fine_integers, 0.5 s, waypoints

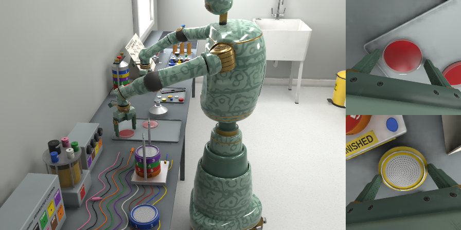R 542 -452 36, 2 0 -100, -14 -99 -1, 105. L 534 167 25, -2 2 -100, -62 -79 0, 101. Base. Camera 101 1728 920, 10 -89 -45, -99 -11 -1
54212,-45154,3646,-31292,2124,-244,10512,53422,16749,2464,-29575,10179,382,10080,0,0,0

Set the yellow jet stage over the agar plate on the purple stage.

54189,-45124,3571,-31297,2122,-236,8810,53458,16749,2403,-29573,10168,372,8380,2,-13,1
